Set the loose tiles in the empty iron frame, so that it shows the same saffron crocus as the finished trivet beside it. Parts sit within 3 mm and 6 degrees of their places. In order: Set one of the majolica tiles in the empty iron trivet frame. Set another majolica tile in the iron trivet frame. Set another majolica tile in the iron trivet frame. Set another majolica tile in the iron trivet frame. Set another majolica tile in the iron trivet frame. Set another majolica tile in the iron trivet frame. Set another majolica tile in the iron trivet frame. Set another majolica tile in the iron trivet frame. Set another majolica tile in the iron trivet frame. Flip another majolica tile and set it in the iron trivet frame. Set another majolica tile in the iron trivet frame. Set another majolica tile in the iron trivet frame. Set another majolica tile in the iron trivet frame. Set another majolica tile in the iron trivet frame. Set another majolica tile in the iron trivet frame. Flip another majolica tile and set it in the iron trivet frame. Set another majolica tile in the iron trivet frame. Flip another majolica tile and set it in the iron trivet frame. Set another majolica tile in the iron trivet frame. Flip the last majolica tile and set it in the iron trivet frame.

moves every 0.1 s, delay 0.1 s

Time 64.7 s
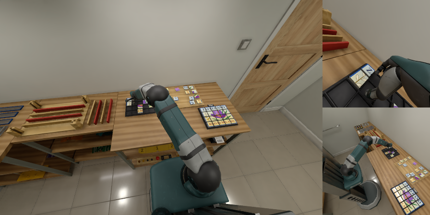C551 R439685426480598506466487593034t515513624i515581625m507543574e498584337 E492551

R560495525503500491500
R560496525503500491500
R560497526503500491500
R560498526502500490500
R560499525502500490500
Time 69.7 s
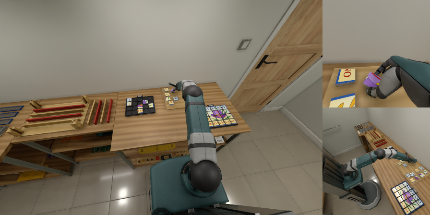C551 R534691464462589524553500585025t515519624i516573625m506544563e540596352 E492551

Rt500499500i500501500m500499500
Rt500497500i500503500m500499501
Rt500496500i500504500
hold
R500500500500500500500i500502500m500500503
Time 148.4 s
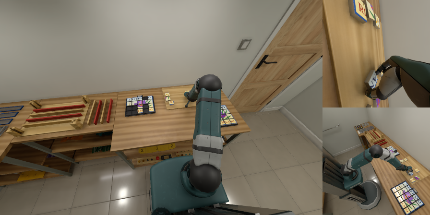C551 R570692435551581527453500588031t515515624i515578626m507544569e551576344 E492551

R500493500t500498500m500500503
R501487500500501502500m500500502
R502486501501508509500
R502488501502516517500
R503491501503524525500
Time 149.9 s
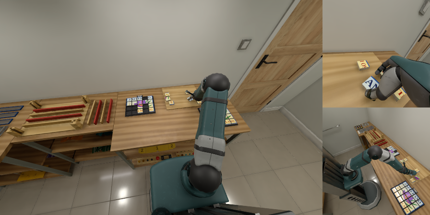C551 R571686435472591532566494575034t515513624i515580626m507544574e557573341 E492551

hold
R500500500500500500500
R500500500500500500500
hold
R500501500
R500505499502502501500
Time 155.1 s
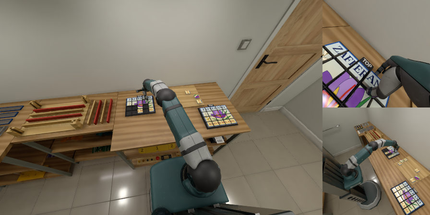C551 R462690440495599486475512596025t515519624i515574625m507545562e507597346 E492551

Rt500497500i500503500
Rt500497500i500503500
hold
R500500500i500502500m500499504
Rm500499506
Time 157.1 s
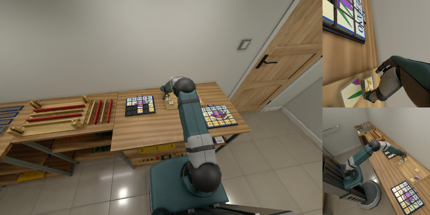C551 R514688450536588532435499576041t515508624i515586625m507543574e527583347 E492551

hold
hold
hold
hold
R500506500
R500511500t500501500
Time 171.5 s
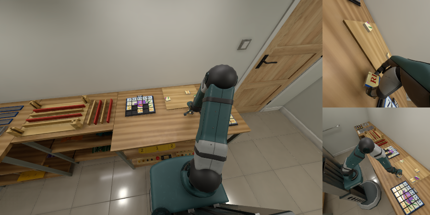C551 R566691398529595505483500599026t515519624i515574626m506545563e552558331 E492551

R501508500500500500500
R500506500500498498500
R498504498503487489500
R496503497507477478500
R496503496511474472500
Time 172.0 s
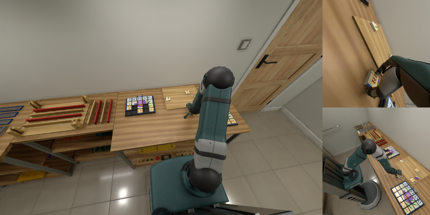C551 R566694398539591512471500596025t515519624i515574626m506545562e552562334 E492551

R497504496513476472500t500508499i501491499
R498503497509486482500t500503500i500497500
R499501498504495493500t500499500i500501500
Rt500497500i500503500
Rt500495500i500505500
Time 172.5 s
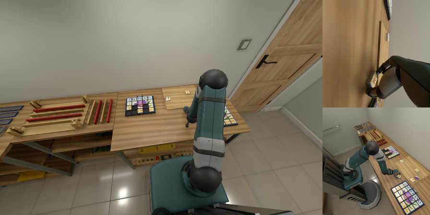C551 R566694397558572538445500584027t515518624i515575626m506545562e551567339 E492551

Rt500495500i500505500m500499505
Rt500498500m500499506
Ri500501500m500501507
R500499500t500499500i500501500m500500506
R500491500m500500505
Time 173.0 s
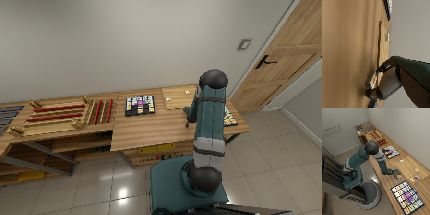C551 R566694397558572538445500584033t515514624i515580626m506544568e551567339 E492551

R500484500498499499500m500499504
R500482501489494495500
R499485502478488490500
R499488503469480487500
R499490502464475487500
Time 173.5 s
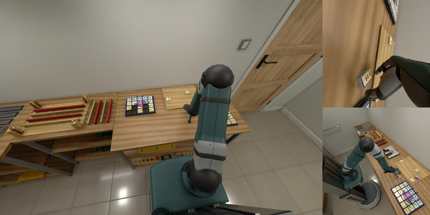C551 R566687398561573530437523574034t515513624i515581626m506543574e549559332 E492551

R500492502461471489500
R500494502461469492500
R500497502462467496500
R501500501462467501500
R502502502462467505500
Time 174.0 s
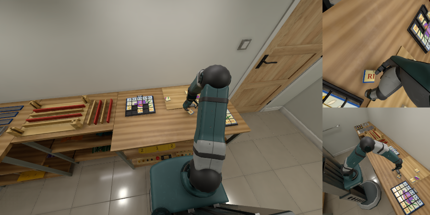C551 R566684398561578513421562498034t515513624i515581626m506543574e548560333 E492551

R503504503463468510500
R503508503464469514500
R502511503466471518500
R501513503472478517500
R500514502479485514500
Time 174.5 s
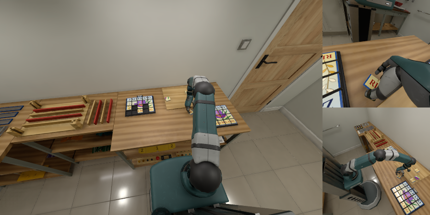C551 R567687398539591487435517426034t515513624i515581626m506543574e551590350 E492551

R499510500488492508500
hold
hold
hold
hold
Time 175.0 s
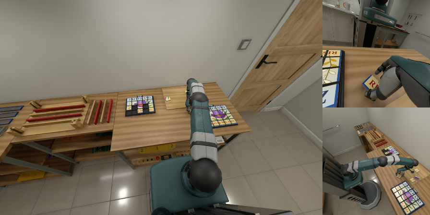C551 R566690398531592477442500419034t515513624i515581626m506543574e552611354 E492551

hold
hold
R501501500
hold
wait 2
R500505501500501499500
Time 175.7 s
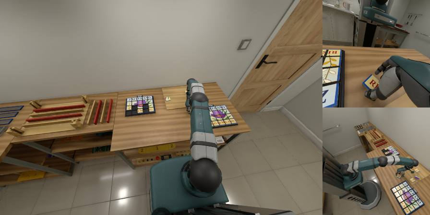C551 R566691398531592477441500419034t515513624i515581626m506543574e552611353 E492551

R501510501499502498500t500501500i500499500
R501510500t501505499i501495499m500500499
R500506500t500505500i500496499m500500501
Rt500512500i500488500m500500501
R500501500t500511500i500489500
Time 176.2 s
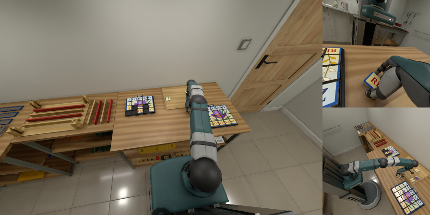C551 R567694399533591476440500420029t515516624i515577625m506543574e552616354 E492551

Rt500499500i500499500
Rt500503499i501496499m500500498
Rt500507498i501492498m500500497
R500498500t500510498i501490498m500500497
R500488500t500511498i501489498m500500497
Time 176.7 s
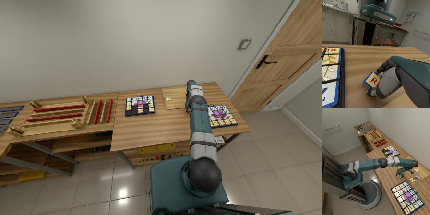C551 R567694399532591476440500420026t515518624i515575626m506543573e552617354 E492551

R496478500501500499500t501511498m500500497
R480480499505504492500m500500497
R460487498511509484500m500500497
R442491497517514479500
R433493496521518479500m500500497
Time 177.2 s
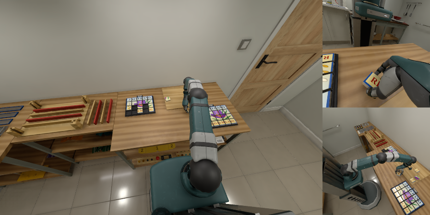C551 R558687398542589480436514424025t515519624i515574625m506544568e545599353 E492551

R431494496523522482500
R432495497524525486500t502511499m500500497
R433496498524527491500
R434497499524528495500
R434497499524529500500m500501498
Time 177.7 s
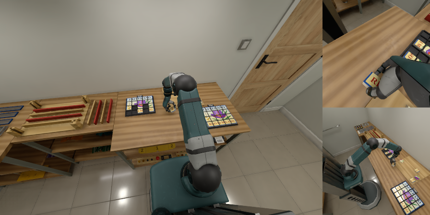C551 R521683397563577492425559470025t515519624i515574625m506544564e524575343 E492551

R435497499523530505500
R434498499522531509500
R433499500520532513500
R432499499517533517500
R433499498515532521500
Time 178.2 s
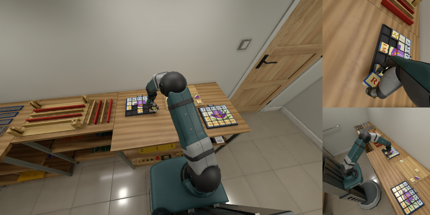C551 R485683397550586491422549538026t516519624i515574625m506545563e511565332 E492551

R433501498513531525500
R433502498511530528500
R434504497508529531500
R438506497505526533500
R449507498503520529500
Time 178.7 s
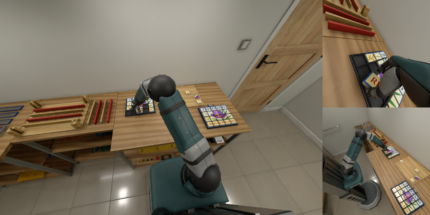C551 R448683396501600495446505584026t516519624i515574625m506545563e500565326 E492551

R463508498501514522500
R480506499500507513500
R493503500
hold
R500500500500500500500
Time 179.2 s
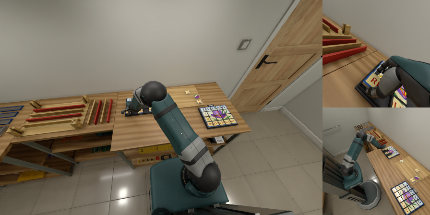C551 R430686396468595501467488594026t516519624i515574625m506545563e494571327 E492551

R500501500
R499504500500499499500
R499508500501497498500
R499509501501498498500
R500508501t500508499i501492499
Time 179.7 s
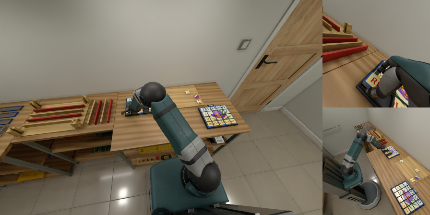C551 R430688396470595501465488593026t516519624i515574625m506545563e493573327 E492551

R501505500t500503500i500497500
Rt500499500i500501500
Rt500497500i500503500
Rt500497500i500504500
hold
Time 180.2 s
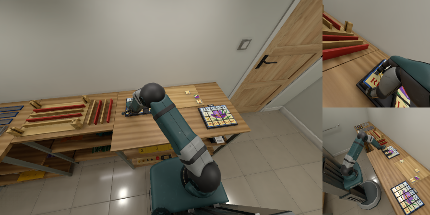C551 R430690396470596501464488593029t515516625i515575625m506545563e492574328 E492551

Ri500504500
Ri500505500
hold
Ri500506500
Rt501497500i500508500m500500502
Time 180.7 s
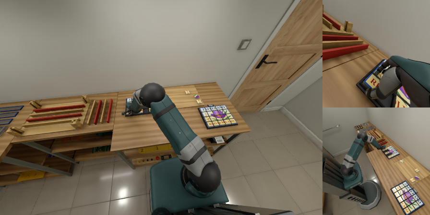C551 R430690396470596501464488593031t515515625i515576625m506545563e492574328 E492551

R499496501t500498500i499509501m500499506
R502492502i499510501
R514490506501499497500i500501500m500500506
R529490513503499494500i501497500m500500506
R543491520504498492500m500500505
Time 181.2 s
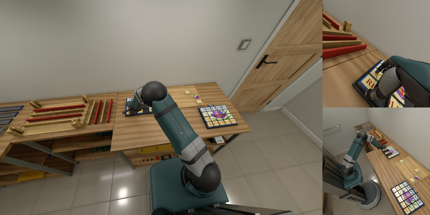C551 R434687398473596502463488592036t515513625i515584626m506544570e494572328 E492551

R552492524505498490500i500498500
R556494526505498489500
R556496527504498489500m500500501
R557497527504498488500i500499500
R557498528504498488500
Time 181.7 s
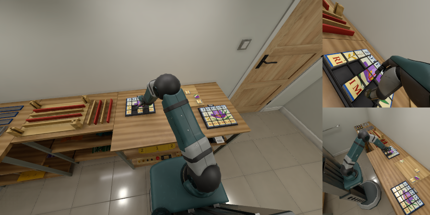C551 R462684411492599510458487590035t515513625i515581626m506544574e506567331 E492551

R558500527503498488500
R558501527503498488500
R558503527502498488500
R558504528502498488500
R557506527501498489500
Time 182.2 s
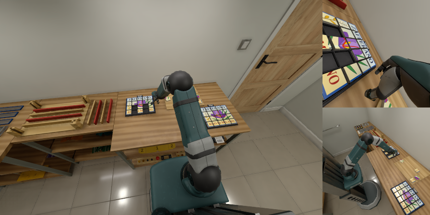C551 R493684425513598515452493587035t515513625i515581626m506544574e518567337 E492551

R554507526501498489500
R545508521501498491500
R533507515501498493500
R518504507
hold
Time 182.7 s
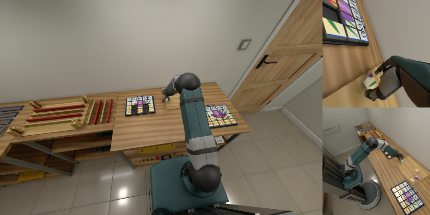C551 R516688435528595517448500585035t515513625i515581626m506544574e528573343 E492551

R501500500500500500500
hold
R501501500
R500505500501499499500
R500510500501498498500
R500510500t500504500i500496500m500500499
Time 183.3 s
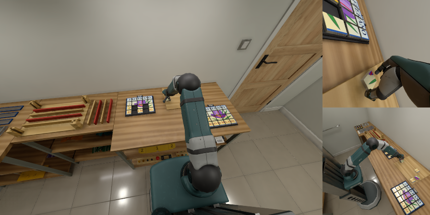C551 R517689436528594518448500585035t515513625i515581626m506544574e529574343 E492551

R500506500i500495500m500500501
Rt500511500i500488500m500500501
Rt500511500i500487500m500500501
Rt500504500i500493500
Rt501503499i501496499m500500499
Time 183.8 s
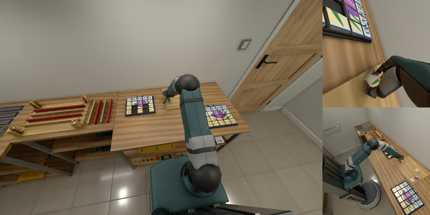C551 R517692436529594518446500584025t515518625i515574626m506543575e529576344 E492551

Rt501507498i502492498m500500497
R500500500499501501500t501511497i501490497
R500499501496510507500m500500497
R501499501493520515500t501513498i501489498m500500497
R502499501493525518500m500500497
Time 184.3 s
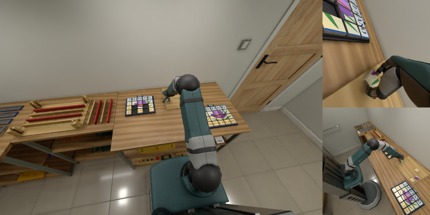C551 R517692436523596512455500589025t515518624i515573625m506544571e529576345 E492551

R503499500494527519500m500500497
R503500500496528520500
R503500499498528520500i501487498m500500497
R504501498500528520500
R504501498502527521500m500500497
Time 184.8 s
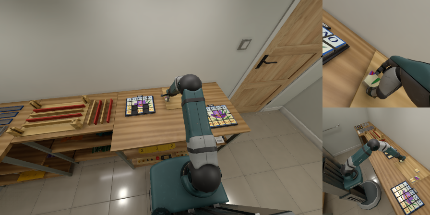C551 R517692435489599501504499600024t515519624i515573626m506544567e531577345 E492551

R503501497504526521500
R503501497507525522500m500501497
R503502497509524522500
R503502497510520521500t501508499i501491498
R502502497507512513500t500503500i500497500m500499501
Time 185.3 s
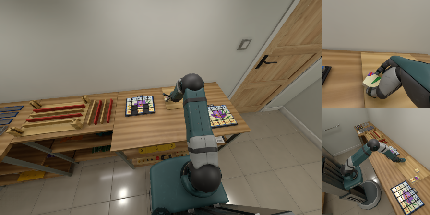C551 R517692435456586525549500587025t515519624i515573626m506545563e533576345 E492551

Rt500499500i500501500
Rt500497500i500503500
R500500501500500500500t500495500i500505500m500500501
Rt500495500i500506500m500500505
Rt500498500i500504500m500500506
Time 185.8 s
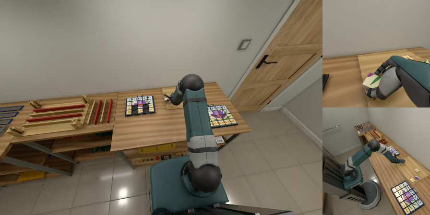C551 R517692434452582532554500584029t515516624i515576626m506543564e533577345 E492551

Ri500501500m500500506
R500498500t500499500i500501500m500500505
R500493500m500500504
R500487500500499499500t500499500i500500499
R499486500501491490500t501500500
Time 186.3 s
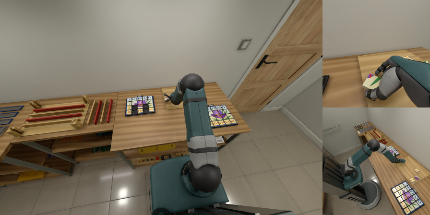C551 R517691434452582532554500584034t515513624i515581626m506543573e533576345 E492551

R497488501502482480500
R496491501503475472500
R495493501504470467500
R495495500505468465500
R494497500505468464500
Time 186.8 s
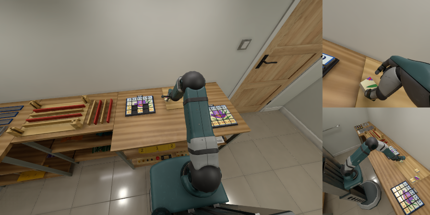C551 R517685435482596522512480597034t516513624i515580625m506543574e532571342 E492551

R494500499505467464500
R495502499506468464500
R495505498506468465500
R495507497506469466500
R497508497505474471500
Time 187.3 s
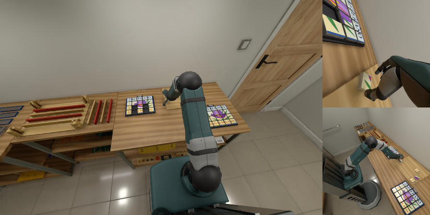C551 R516686435525591533449483584034t516513624i515580625m506543574e529571341 E492551

R499508498504482479500
R499505499502490489500
hold
hold
hold
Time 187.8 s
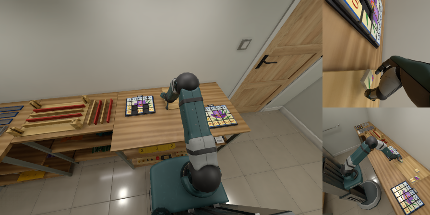C551 R516688434541578548424500565034t516513624i515580625m506543574e527573342 E492551

hold
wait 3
R500505499501499499500
R499510499t500501500
R499510499501499499500t500505500i500496500
R500506500
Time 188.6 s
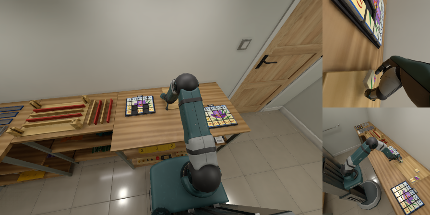C551 R515691434541577549423500564034t516513624i515580625m506543574e526574343 E492551

Rt499512500i500488500
R500501500t499511500i500489500
Rt500504500i500498500
Rt501502499i501497499
R500500500t501506498i501493498m500500497
R500500500499502502500t501509498i501490498
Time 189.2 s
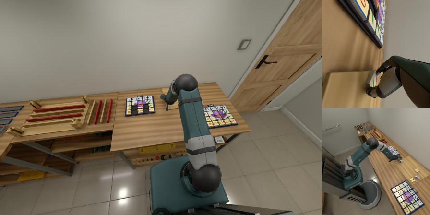C551 R516692434541577549423500564025t515519625i515575625m506543574e526576344 E492551

R501499502492509509500i501491499m500500497
R502497504484518516500t501511499i501490499m500500497
R502497505482524521500m500500497
R502498505483528522500m500500497
R503499504487530523500m500500497
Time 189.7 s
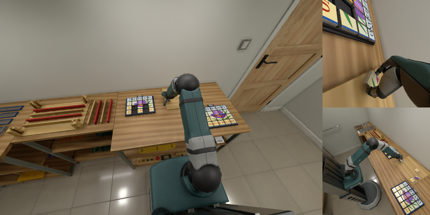C551 R516692434530593521444499583024t515520624i515574625m506543569e528575344 E492551

R504499503490532523500
R504499501493533523500m500500497
R504500500496533523500
R505501499500533524500
R505501499502532524500t502510498m500501498
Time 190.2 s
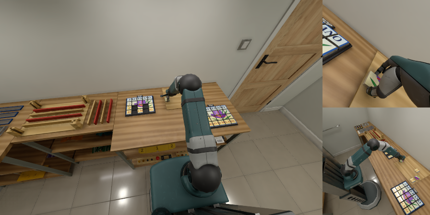C551 R516691435496600500495500600024t515520625i515574625m506543565e531576345 E492551

R504501498505531525500
R504502497509529526500
R504503496512526526500
R503502496513522524500
R502495498509513516500
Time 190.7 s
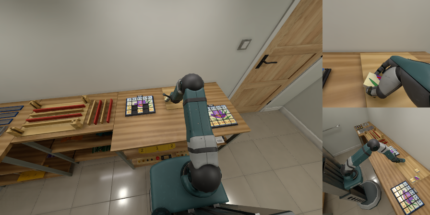C551 R517692434456586525548499588024t516520624i515574625m506544563e533576345 E492551

R498487498
R482484494500496499500
R463486489500490496500
R446488484500486494500
R436490481500483494500
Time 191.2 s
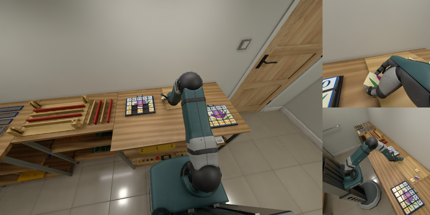C551 R506685431448579532550498586024t516520624i515574625m506544563e530572342 E492551

R432493479501482494500
R430495478501482494500
R429498478501482494500t500509498m500501500
R428500478502482494500
R429503477502482494500
